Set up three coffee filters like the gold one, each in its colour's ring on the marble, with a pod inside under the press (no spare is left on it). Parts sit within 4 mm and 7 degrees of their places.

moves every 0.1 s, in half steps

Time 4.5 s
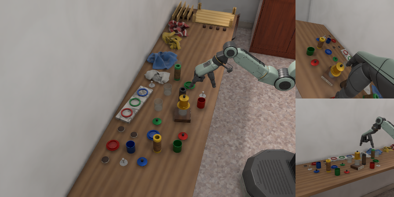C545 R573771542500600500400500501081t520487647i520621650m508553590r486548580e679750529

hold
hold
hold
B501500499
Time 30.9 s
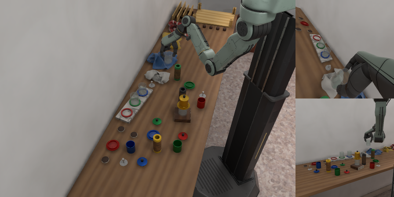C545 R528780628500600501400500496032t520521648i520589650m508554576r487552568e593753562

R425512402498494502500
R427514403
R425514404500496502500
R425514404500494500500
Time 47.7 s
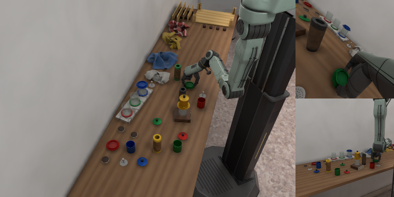C545 R568828612499600500402499518036t520518648i519593650m508552590r487549580e613764527

Rt501515498i502487498m500499496r500500496
Rt501520497i502481497
R500502498m500500496r500500496
R500490498t501520497i502479496m500500496r500500497
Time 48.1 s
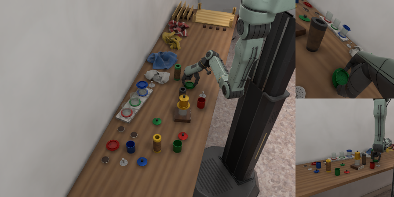C545 R568828612499600500402499518033t520520648i519593650m508552586r487549576e613764527

R496474498m500500496r500500497
R483456492m500500496r500500497
R464444484m500500496r500501497
R439444473
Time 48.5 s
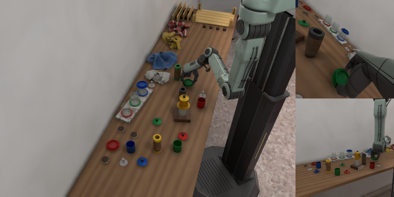C545 R564819610499600500402499518033t520520649i519593650m508552580r487549572e613764525

R414448462m500500497r500501497
R397454453
R387458450m500501498r500501498
R383462448
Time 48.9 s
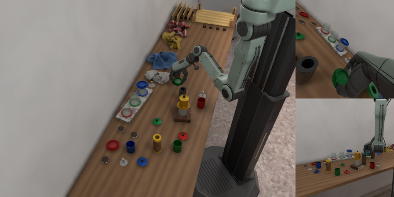C545 R546810602500600500402500518033t520520649i519593650m508552577r487550569e611764524

R381464448t500520497m500502499r500502499
R379466447
R379466447
R380466445
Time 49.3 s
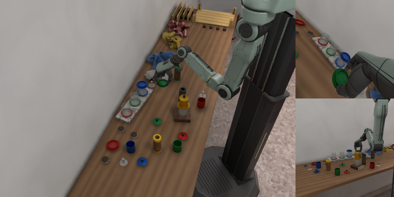C545 R520802590500600500402500518034t520521649i519593650m508554576r487552568e605764528

R379466447
R379470447
R381476448
R387488450
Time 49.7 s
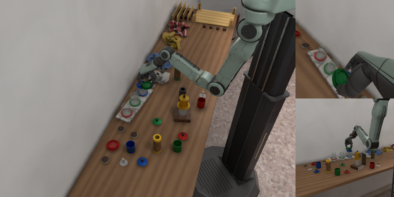C545 R491795577500600500402500518034t520521649i519593650m508554576r487552568e592761533

R400502458
R429522469
R456536483
R481534494
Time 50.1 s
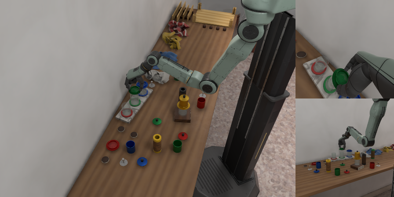C545 R474799569500600500402500518034t520521649i519593650m508554576r487552568e581758534

R496522500
R502512502500500500500
R502506502
R500502500
